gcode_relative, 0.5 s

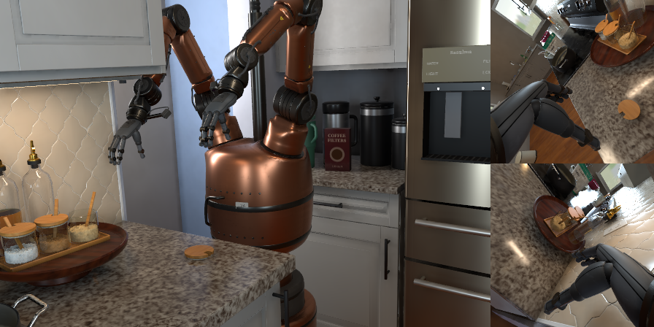R 474 -140 1130, 0 0 -100, 100 0 0, 81, tips 13 -10 103, 18 89 104, 3 90 105, -11 90 102. L 510 215 1208, 0 0 -100, -100 0 0, 81, tips 13 10 103, 18 -89 104, 3 -89 105, -11 -90 102. Camera 1434 947 1382, -80 -56 -20, -57 82 -5

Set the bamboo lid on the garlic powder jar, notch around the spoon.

T1 G91 G1 X0.0 Y0.0 Z-44.1
T2 G91 G1 X0.0 Y0.1 Z-44.2
